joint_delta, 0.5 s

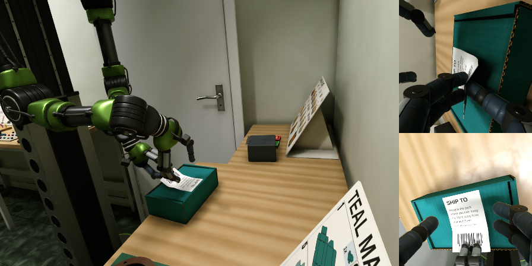R joints -6 13 77 55 -75 98, 573 -45 945, 8 28 -96, -17 -94 -29, 66, tips 0 -42 145, 12 41 147, -12 41 146. L joints -44 -4 86 -15 -68 48, 487 -20 899, 87 0 -50, -50 0 -87, 0, tips 0 7 144, 12 -5 146, -12 -5 146. Torso joints 792. Base. Camera 952 -551 1247, -49 81 -31, 87 48 -13

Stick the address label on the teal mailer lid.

R432532385504600466501t500500500i500500500m500499500 L500501500500499500500t500493497i500510495m500507497
